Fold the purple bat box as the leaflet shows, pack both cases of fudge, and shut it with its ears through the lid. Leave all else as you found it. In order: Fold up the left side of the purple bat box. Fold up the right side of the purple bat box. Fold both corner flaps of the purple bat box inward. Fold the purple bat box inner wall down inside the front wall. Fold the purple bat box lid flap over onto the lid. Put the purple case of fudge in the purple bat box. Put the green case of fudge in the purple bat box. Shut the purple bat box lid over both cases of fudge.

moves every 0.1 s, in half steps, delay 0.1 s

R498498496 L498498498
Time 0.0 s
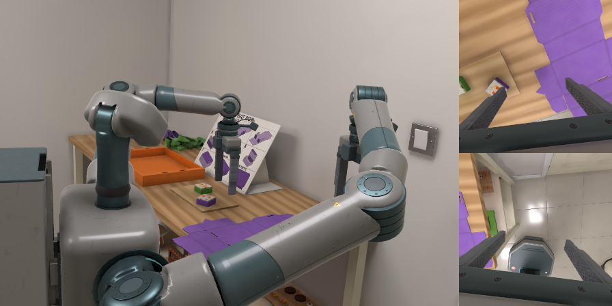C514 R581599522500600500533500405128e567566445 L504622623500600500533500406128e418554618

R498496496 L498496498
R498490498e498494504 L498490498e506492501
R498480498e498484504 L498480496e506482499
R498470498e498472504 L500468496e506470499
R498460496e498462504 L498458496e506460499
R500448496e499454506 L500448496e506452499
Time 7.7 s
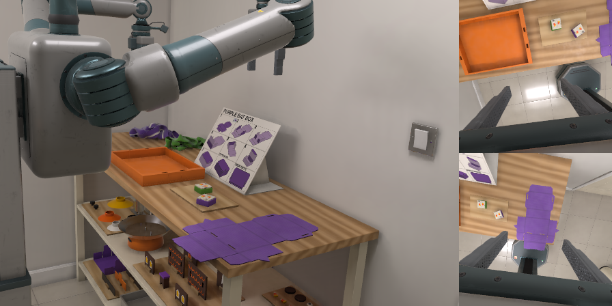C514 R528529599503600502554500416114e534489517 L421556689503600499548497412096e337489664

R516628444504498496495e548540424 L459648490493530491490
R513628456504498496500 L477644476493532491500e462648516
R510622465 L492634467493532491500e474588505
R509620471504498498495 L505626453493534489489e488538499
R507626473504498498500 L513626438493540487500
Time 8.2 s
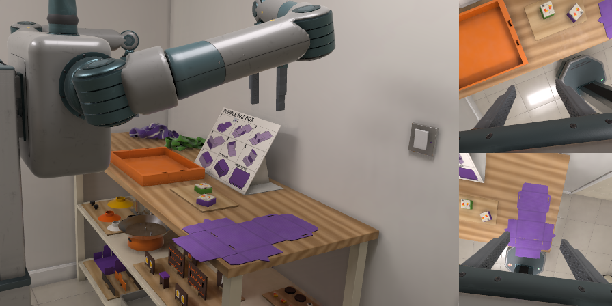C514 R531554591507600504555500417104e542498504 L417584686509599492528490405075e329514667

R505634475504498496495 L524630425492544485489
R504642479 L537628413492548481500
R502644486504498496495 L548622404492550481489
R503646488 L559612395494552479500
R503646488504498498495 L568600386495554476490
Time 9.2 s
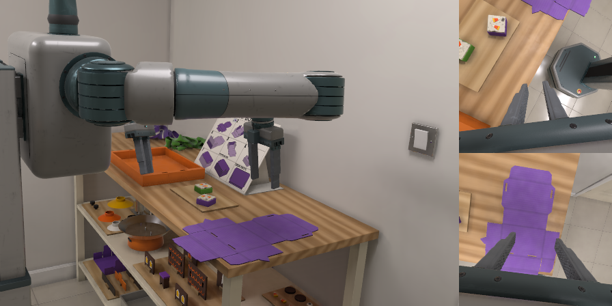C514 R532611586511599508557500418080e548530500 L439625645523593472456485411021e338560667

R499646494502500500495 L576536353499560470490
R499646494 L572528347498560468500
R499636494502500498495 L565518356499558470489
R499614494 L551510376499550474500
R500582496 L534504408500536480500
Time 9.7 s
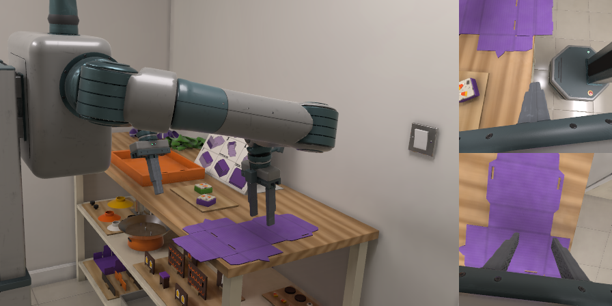C514 R532639586511599508557500418070e546547501 L452631618528588461423496436000e351582662

R498548496 L518500446
L507498473
L501498488500504498500
hold
hold
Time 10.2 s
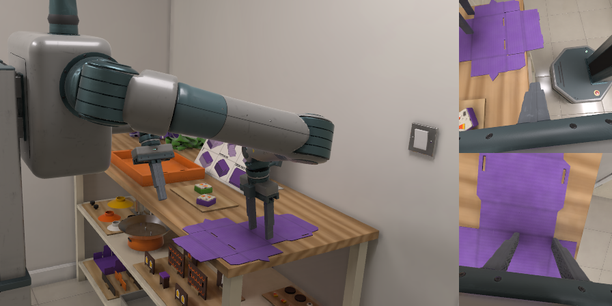C514 R532645585512599508556500417070e545551502 L455632611529586459418500443000e354586661

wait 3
R500496496 L500498496
hold
hold
R500496496
L498496496
hold
hold
R500510496498498500500
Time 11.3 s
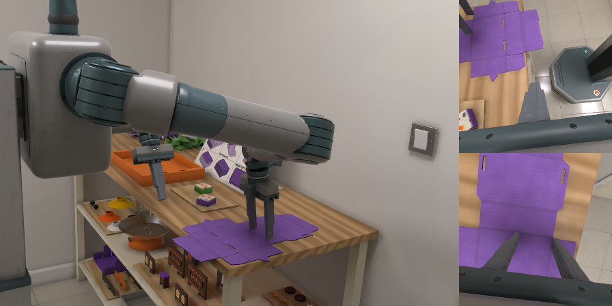C514 R532645585512599508557500418070e545551501 L455631611529586458418500443000e354586661

R498520496
R498530496
R498530498
hold
R498510496
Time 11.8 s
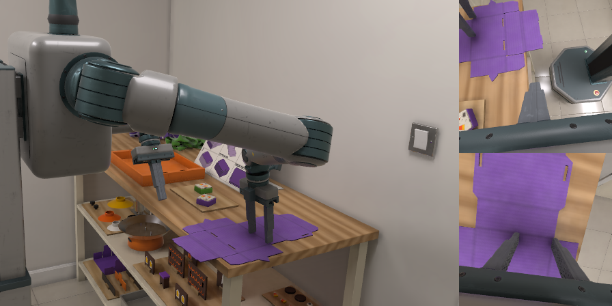C514 R532649585512599507557499418070e544553502 L455631611529586458418500443000e354586661

R491504491
R480504484500502500500 L500500498
R463504472
R449504461500504500500
R441504456 L501504494500500498500
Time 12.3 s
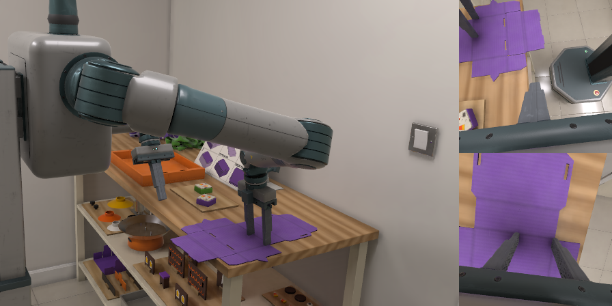C514 R529649583512599508556500417070e545554500 L455632611528586458418500443000e354586661

R438504452498504502500 L505514489498500496500
R438504452 L510526483493500495500
R436504453498504502500 L514536476489498493500
R436504453 L515542474489498493500
R438504452498504500500 L515544472487500491500
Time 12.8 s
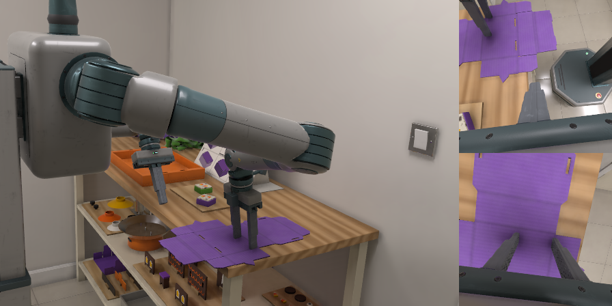C514 R518649575512599508554500416070e545556497 L456636608531584455418500443000e353589658

R445504458 L515544472489500491500
R458506466 L513544472489500491500
R472508479498502502500 L514538476491498491500
R487512487 L510530481491498493500
R493514493 L507518487
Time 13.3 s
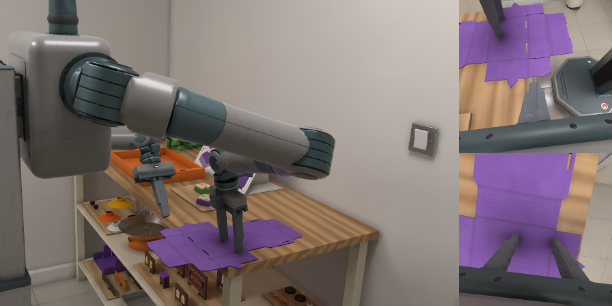C514 R510649569512599508553500415070e545558496 L459645603536578449418500443000e351594653

hold
hold
L500500498
hold
hold
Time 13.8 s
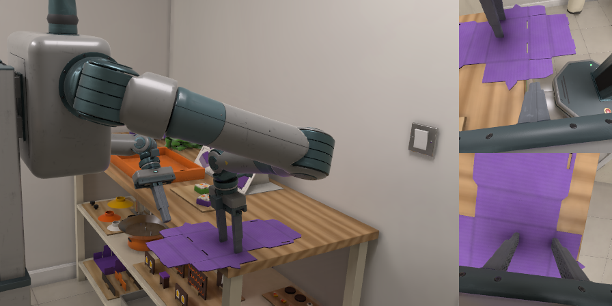C514 R510649569512599508553500415070e545558496 L459647602537577448418500443000e351595652

L512518497500506500500
L523538493500510500500
L532552482500512500500
L531550472500512500500
L523526471
L516496478
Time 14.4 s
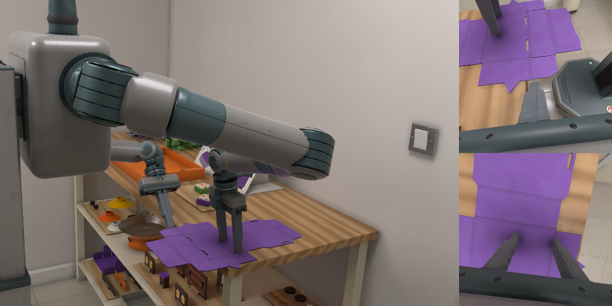C514 R510649569512599507553500415070e545558496 L464654600533576445415500448000e358601649

L508470483
L508454485
L512448479
L517448472
L524452465500502500500
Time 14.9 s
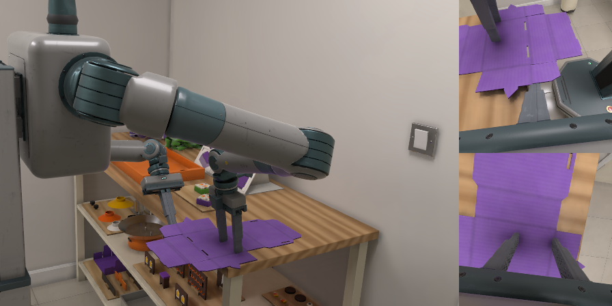C514 R510649569512599507553500415070e545558496 L466649598533577445414500449000e361600651

L530458462502502500500e547518493
L532468464506500503500
L537474468511500507500
L541480469515498508500
L545488473517498508500
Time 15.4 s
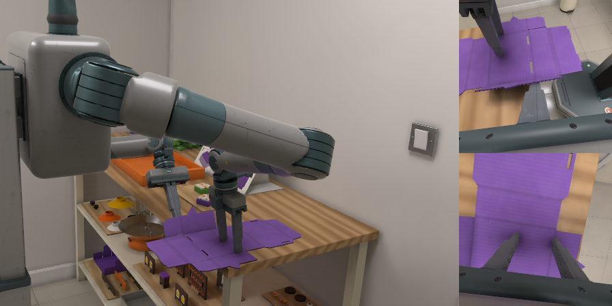C514 R510649569512599508552500415070e545558496 L471642591530580448414499450000e372604649

L543496469517500508500
L539504470517500510500
L533512470517500510500
L529516473517498510500
L521518476515498508500
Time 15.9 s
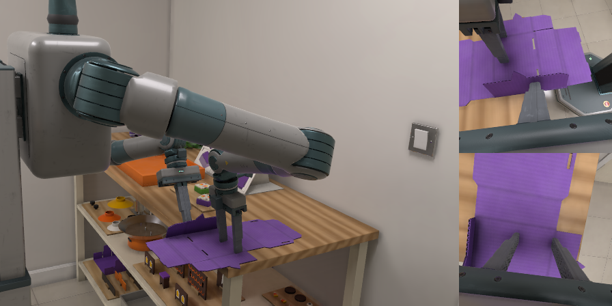C514 R510649569512599507552500415070e545558496 L478643586524587458414500450000e388607646

L516518480511500505500
L511512487506500503500
hold
hold
hold
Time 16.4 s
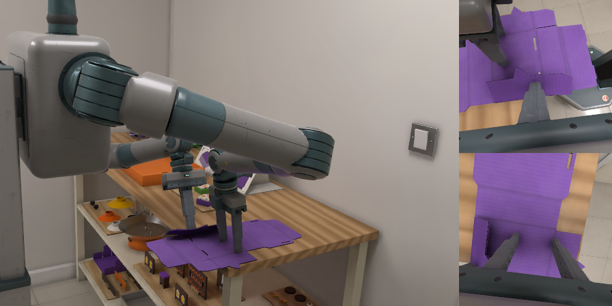C514 R510649569512599508552500415070e545558496 L480645584521591463414499450000e393608644

L505504493
hold
hold
hold
hold
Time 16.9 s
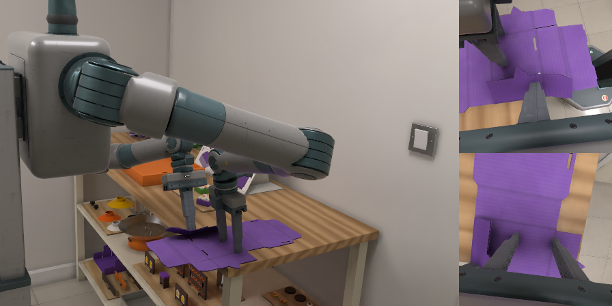C514 R510649569512599507552500415070e545558496 L480645584521591463414499450000e393608644

hold
hold
hold
hold
hold
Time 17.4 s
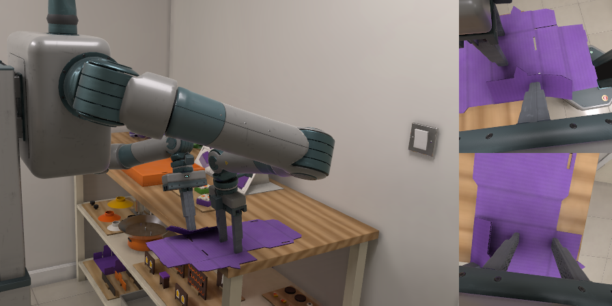C514 R510649569512599507552500415070e545558496 L480645584521591463414499450000e393608644

hold
hold
L495480509491498493500
L488456519485498490500
L486428522485498490500
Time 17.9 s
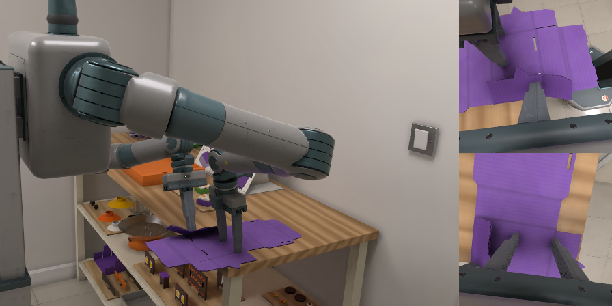C514 R510649569512599507552500415070e545558496 L480644584522590461414499449000e391607645

R495506492 L489410513
R500474484e509476491 L498402500
R507442471500500502489 L507410491498502500518
R512430458511500509500 L537434486504502502500
R510440447522498520481 L566466481509502505535e604494480
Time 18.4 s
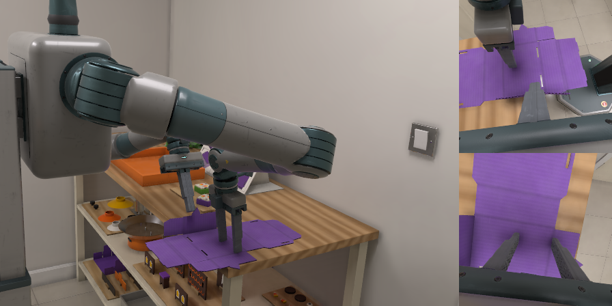C514 R510645567511599507552500415059e547553492 L480628587526586457414500449014e394602651

R505464435529498527500 L586504480513500509500
R502480427534498531488 L593534484515500508517
R498492424536498530500 L582562491517500508500
R495500422536498532489 L566580501515500508518
R491506418536496532500 L549594509515500508500
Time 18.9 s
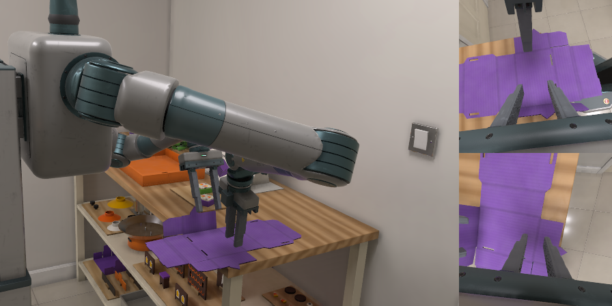C514 R511639554493596527551526418024e548553458 L496631584521591464414500450066e413603644

R489512415536498532488 L534602514513498507500
R486520409536498532500 L519594512
R486526407534498531488 L507576509
R487528419529498527500 L500548504504500500500
R491524435524500519500 L498524502
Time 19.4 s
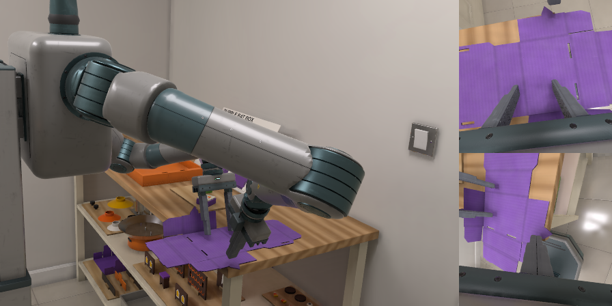C514 R509643537473584548544555429000e538553426 L502648586517594470414499449070e415605640

R494516460515500512500
R498510478
hold
hold
hold
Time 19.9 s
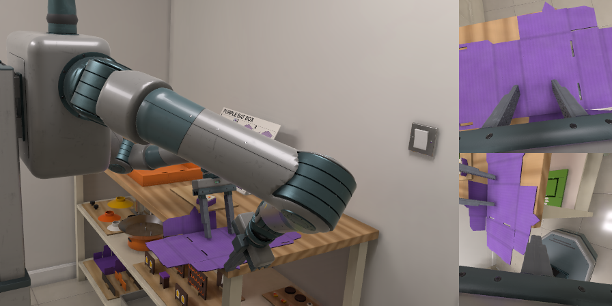C514 R508645530467577555540564434000e534552419 L502649586517594471414500449069e415605640

R498498502500500500500
R498502504
R493520513e508512519
R486542524500502500500e512526535
R478556537e515538547
R475556543502502500500e514544551
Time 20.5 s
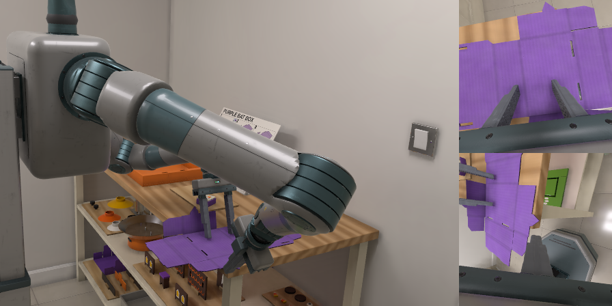C514 R507649532467577555539564434000e536556423 L502649586517594471414500449069e415605640

R480530536
R485500526
R490470517
R490456515
R486448520
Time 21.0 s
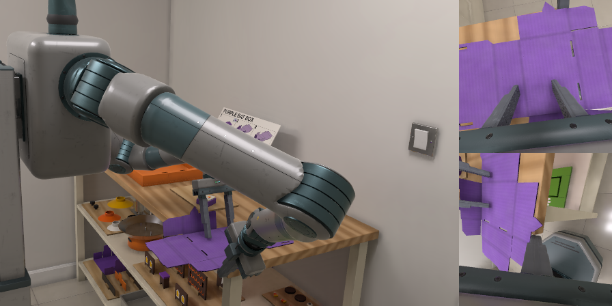C514 R504652537467576556539565434000e537558427 L502649586517594471414500449069e415605640

R483450528500500500500
R480452536500500500500
R479458543498500498500
R481466546493500495500
R485474546489500493500
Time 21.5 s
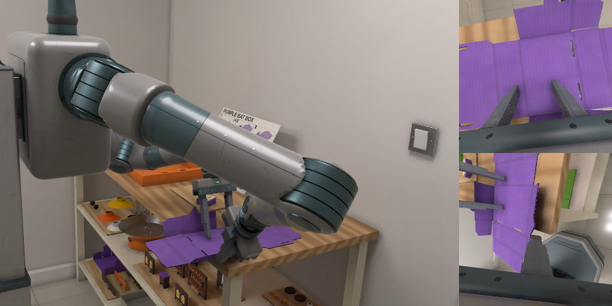C514 R501644542468577555539563433000e539557430 L502649586517594471414500450069e415605640

R487482548485500492500
R487490548485500490500
R487498550485500490500
R487504548485500490500
R489512543483500490500
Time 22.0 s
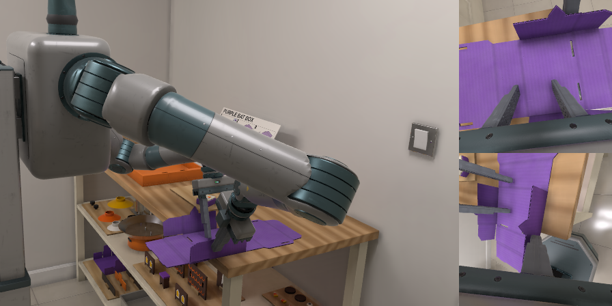C514 R498641550472584546542554427000e543560444 L502649586517594471414500450069e415605640

R488518540485500488500
R489520531487500489500e510512573
R490518523489500491500
hold
hold
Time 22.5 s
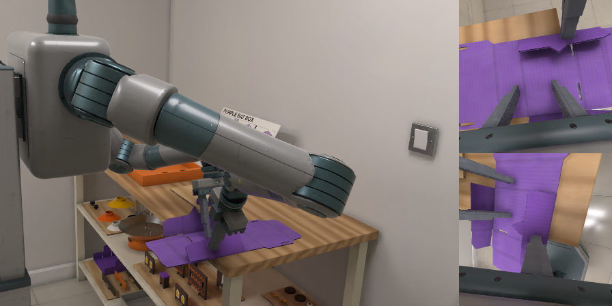C514 R496645556478590538546543422000e545562457 L502649586517594471414500450069e415605640

hold
hold
hold
hold
hold
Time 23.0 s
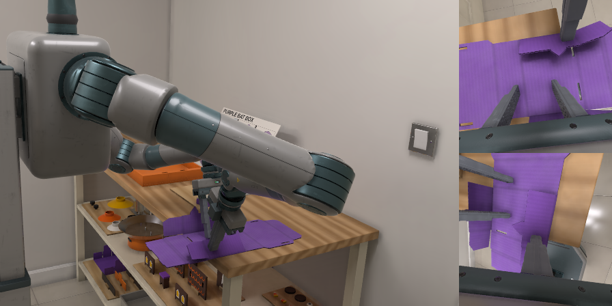C514 R496645556479591537546542422000e545562458 L502649586517594471414500450069e415605640

hold
hold
hold
hold
hold
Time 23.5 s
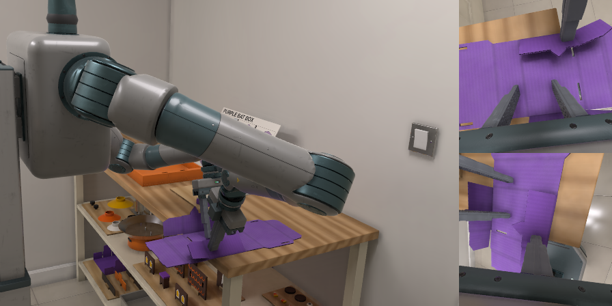C514 R496645556479591537546542422000e545562458 L502649586517594471414500450069e415605640

hold
R498498504502500502500
R505480491509500505500
R512458481517500508500
R512430479515500508500
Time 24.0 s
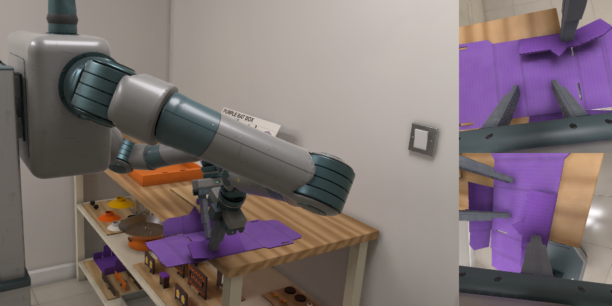C514 R497644556477590538545545423000e545560454 L502649586517594471414500450069e415605640

R508410485 L498508500
R502402498 L498472500
R494410503502500502514 L496432500500504498497
R490438497498498500508e511460505 L490408497503526492500
R486470483494498499511 L479410494506552485497
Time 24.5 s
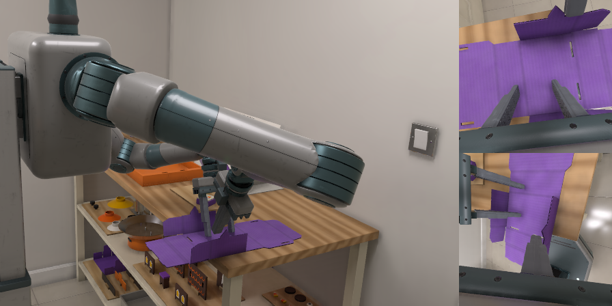C514 R498627554475586544544550426013e546552448 L502644586517594470413500450066e417603642

R483494474490496497500 L467428492510574481500
R483506470487494495506 L459442492512584479497
R485510470485494496500 L449452496512588479500e496460537
R485512470485494496507 L441462498512588479496
R485512470485494496500 L430472500510590479500
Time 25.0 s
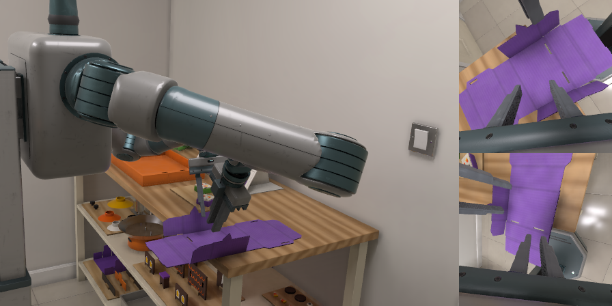C514 R496626549475590537547544424026e547549449 L495630585514594469401515499056e418595649

R483512470487494495507 L422478501510590479497
R483512470487494495500 L414488503512590479500
R485512470487494495506 L404496507512590479496
R485512470487494495500 L396506507512588479500
R485510470487494495507 L390512510510586479497
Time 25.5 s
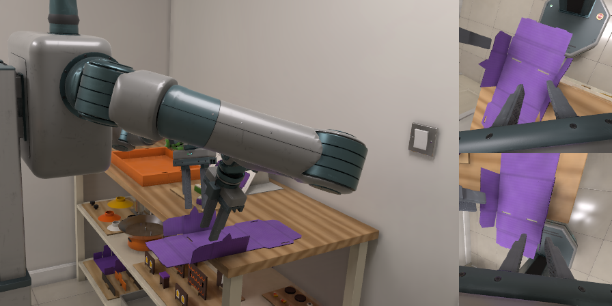C514 R493629543477593528551536422039e548549452 L480628585510595470422526557049e409589658

R487510473487496495500 L400516509508576481500
R490508479 L416516507506560485500
R493504487494498499500 L444512504505540491500
hold
hold
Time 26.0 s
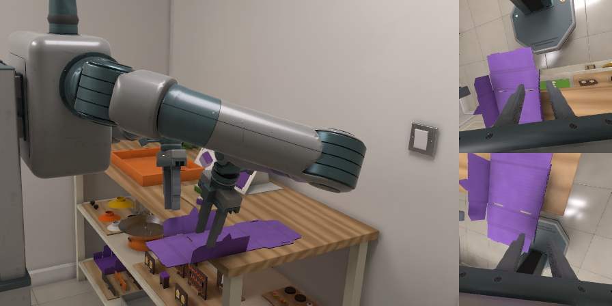C514 R491631539478595521554530421046e548549453 L463630587508595471456529585046e398586663

hold
hold
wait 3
R496500500 L498500500
hold
hold
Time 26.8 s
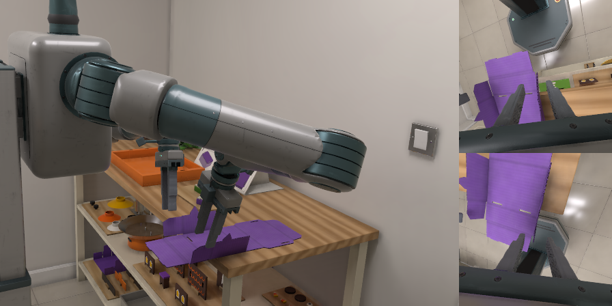C514 R491631539478595521554530421046e548549454 L462631587507596471458529586046e397585663

hold
R492518503 L497518494
R487538506 L499536488e492526485
R483554508 L498552484
R483558510500502498500 L500558482
R483550510 L498552484
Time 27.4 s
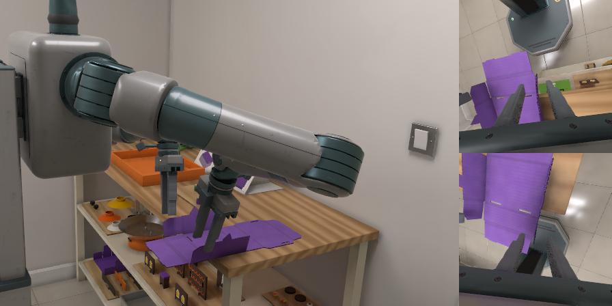C514 R489637540478595520554529421046e547555456 L462636586507596471458529586046e396590660

R487540507 L498540486
R490524505 L499524492
hold
hold
R498500498500500500460 L498502498500500500460
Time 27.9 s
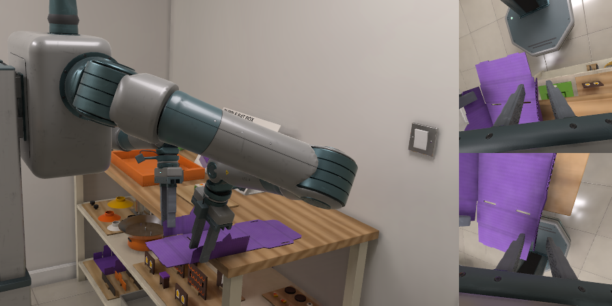C514 R487643541479596520554529421046e546559458 L463643584507596471458529586046e395592658

R498500498500500500460 L498500498500500500460
R498500498500500500471 L498500498500500500460
L498498498500500500483
hold
hold
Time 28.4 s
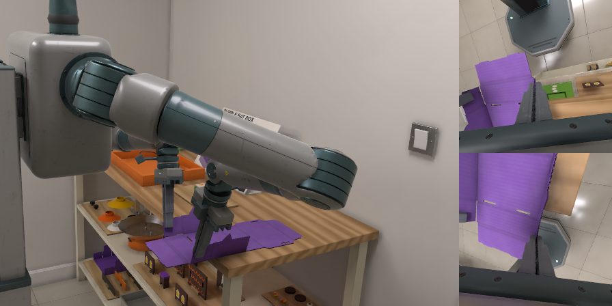C514 R487643541479595521554529421002e546559458 L462643584507596471458529586002e395592658

hold
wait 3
R501496506494514503500e504496514 L506496495498484504500
R502494516491532507500 L513494493497466510500
R503492530485558514500 L525492487494440519500
R504492540482578520500 L536492484493420525500
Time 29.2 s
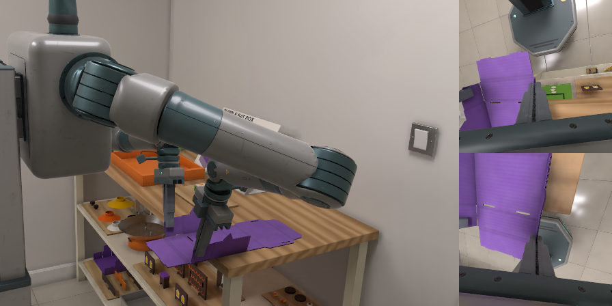C514 R487642543478596520541527413002e546560460 L464642583507595471445528579002e397594657

R509492547478592523500e497522526 L544490483491406529500
R513492549479598524500e495520527 L551492484489400531500
R520494552479600524500 L553494488489396529500
R524496554481602524500 L556496494489396527500
R532498553483602524500 L558498498489394525500e525540455
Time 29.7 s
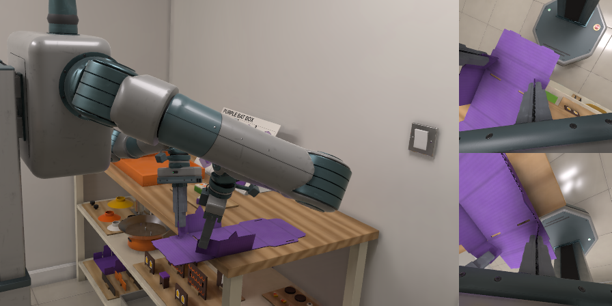C514 R491641553478595520476515404002e545564466 L474641580509595471404517525002e404600650

R536500550484604522500 L559500506489394525500e523540453
R539502548486604520500 L559502510488394521500
R543502546488604517500 L558502516490394519500
R542504538492604517500 L553504520488392515500
R541504530496606517500e484534486 L545506523487392511500
